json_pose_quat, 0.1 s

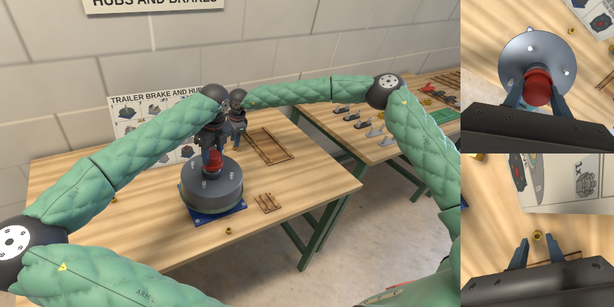R 903 49 47, 0 0 -100, 100 -5 0, 35. L 677 239 200, 0 0 -100, 40 -92 0, 49. Base. Camera 98 456 757, 68 -33 -66, -39 -92 6
{"right": {"position": [0.903, 0.049, 0.047], "rotation": [0.001, -0.725, -0.688, 0.001], "gripper": 0.035}, "left": {"position": [0.677, 0.239, 0.200], "rotation": [0.001, -0.979, -0.204, 0.000], "gripper": 0.049}, "base": [0.000, 0.000, 0.000]}

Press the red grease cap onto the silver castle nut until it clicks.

{"right": {"position": [0.904, 0.049, 0.047]}, "left": {"position": [0.677, 0.239, 0.196], "rotation": [0.002, -0.979, -0.204, 0.000], "gripper": 0.039}}
